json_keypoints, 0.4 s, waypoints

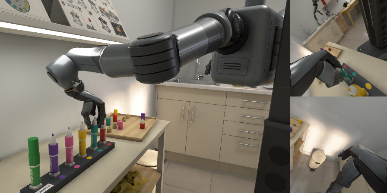R 380 -424 282, 0 -1 -100, 100 -1 0, 96, tips 17 -13 122, 29 106 123, 6 107 125, -18 107 121. L 395 438 116, 0 0 -100, -6 100 0, 15, tips 17 -32 123, 25 -65 125, 6 -60 124, -14 -43 56. Base. Camera -230 814 358, 69 -70 -18, -71 -71 4
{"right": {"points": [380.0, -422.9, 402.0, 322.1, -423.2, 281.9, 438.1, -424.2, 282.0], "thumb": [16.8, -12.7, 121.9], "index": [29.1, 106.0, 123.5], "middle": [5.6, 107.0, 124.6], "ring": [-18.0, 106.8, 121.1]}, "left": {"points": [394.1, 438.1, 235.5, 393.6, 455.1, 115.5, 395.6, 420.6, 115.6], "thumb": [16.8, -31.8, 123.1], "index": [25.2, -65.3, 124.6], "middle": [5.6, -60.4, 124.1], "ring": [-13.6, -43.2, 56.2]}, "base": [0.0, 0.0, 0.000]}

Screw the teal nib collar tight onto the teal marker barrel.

{"right": {"points": [379.8, -423.0, 402.0, 321.9, -423.3, 281.9, 437.9, -424.2, 282.0]}, "left": {"points": [394.5, 437.8, 234.4, 393.6, 455.6, 114.4, 395.4, 420.1, 114.4], "thumb": [16.8, -30.5, 123.1], "index": [25.2, -66.6, 124.6], "middle": [5.6, -61.4, 124.1], "ring": [-13.5, -43.0, 56.3]}, "base": [-0.1, 0.1, 0.000]}
